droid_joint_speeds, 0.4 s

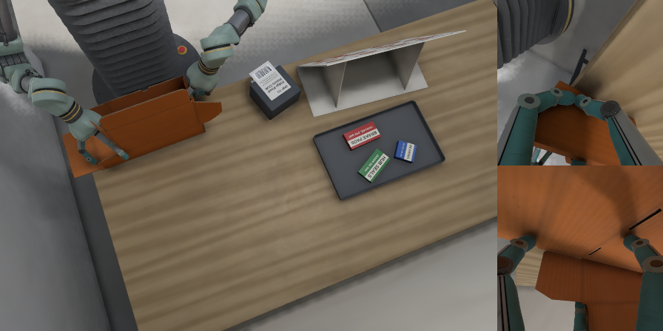R joints 23 22 -22 112 66 -106 -25, 535 -146 839, 50 31 -81, -10 95 30, 133, tips 0 -75 146, 64 37 147, -64 38 147. L joints 44 39 -52 105 104 -103 -35, 454 138 830, 0 -38 -92, 49 81 -33, 10, tips 0 0 145, 14 -8 139, -17 -14 145. Torso joints 381. Base. Camera 1011 73 1956, -24 12 -96, 37 93 2

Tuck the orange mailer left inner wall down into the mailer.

[0.00, 0.00, 0.00, -0.01, 0.00, 0.01, -0.01, 0.02, 0.000, 0.001, 0.002, 0.000, 0.000, 0.000, 0.000, 0.000, 0.000, 0.13, -0.07, -0.19, 0.00, -0.04, -0.18, 0.24, 0.76, -0.002, -0.003, -0.006, 0.005, -0.010, 0.005, 0.000, 0.005, -0.005, 0.000, 0.000, 0.000, 0.000]
